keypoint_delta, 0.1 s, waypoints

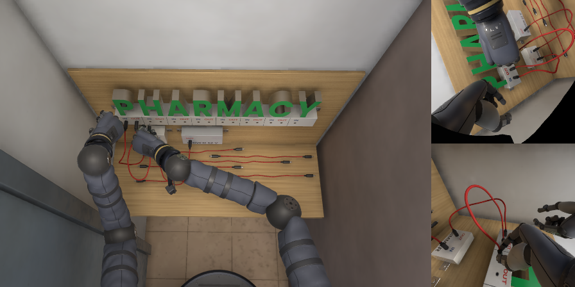R -212 987 448, -4 57 82, -99 -10 3, 1, tips 14 36 125, 16 58 126, 6 45 63, -10 43 56, -22 41 51. L -335 889 421, -68 56 47, -69 -27 -67, 11, tips 15 -29 124, 15 -65 125, 6 -44 74, -10 -40 66, -21 -40 59. Base. Camera 1287, 0 92 39, 100 0 0

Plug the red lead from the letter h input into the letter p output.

R500496506496505496505506496t502512496i502488496m500500500r500500500l500500500 L500501499497498498503500504t500500500i500500500m500500500r500500500l500500500 B500500500
